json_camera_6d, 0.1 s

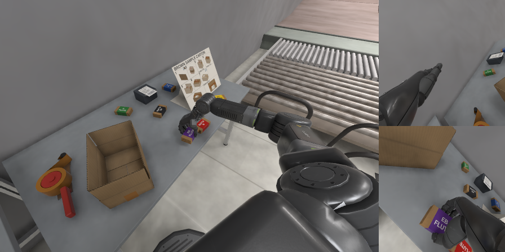R 1 40 780, 16 73 66, -90 -17 41, 51, tips 16 15 124, 21 80 125, 4 80 126, -12 80 121, -28 77 109. L -524 34 333, -19 26 95, 33 93 -19, 24, tips 57 -104 74, 23 -137 104, 4 -148 107, -16 -136 106, -36 -113 96. Base. Head -32 46. Camera 671, 1 -69 -73
{"right": {"position": [0.001, 0.040, 0.780], "rotation": [-0.413, 0.660, -0.628, -0.897, -0.172, 0.408], "gripper": 0.051, "thumb": [0.016, 0.015, 0.124], "index": [0.021, 0.080, 0.125], "middle": [0.004, 0.080, 0.126], "ring": [-0.012, 0.080, 0.121], "little": [-0.028, 0.077, 0.109]}, "left": {"position": [-0.524, 0.034, 0.333], "rotation": [0.925, -0.272, 0.265, 0.326, 0.927, -0.188], "gripper": 0.024, "thumb": [0.057, -0.104, 0.074], "index": [0.023, -0.137, 0.104], "middle": [0.004, -0.148, 0.107], "ring": [-0.016, -0.136, 0.106], "little": [-0.036, -0.113, 0.096]}, "base": [0.000, 0.000, 0.000], "head": [-0.560, 0.803]}

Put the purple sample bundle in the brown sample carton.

{"right": {"position": [-0.019, 0.012, 0.739], "rotation": [-0.461, 0.649, -0.606, -0.873, -0.210, 0.439], "gripper": 0.036, "thumb": [0.018, 0.054, 0.112], "index": [0.021, 0.056, 0.120], "middle": [0.005, 0.068, 0.123], "ring": [-0.013, 0.076, 0.121], "little": [-0.028, 0.074, 0.109]}, "left": {"position": [-0.524, 0.034, 0.333], "rotation": [0.925, -0.272, 0.265, 0.326, 0.927, -0.187], "gripper": 0.024, "thumb": [0.057, -0.104, 0.074], "index": [0.023, -0.137, 0.104], "middle": [0.004, -0.148, 0.107], "ring": [-0.016, -0.136, 0.106], "little": [-0.036, -0.114, 0.095]}, "base": [0.000, 0.000, 0.000], "head": [-0.558, 0.803]}
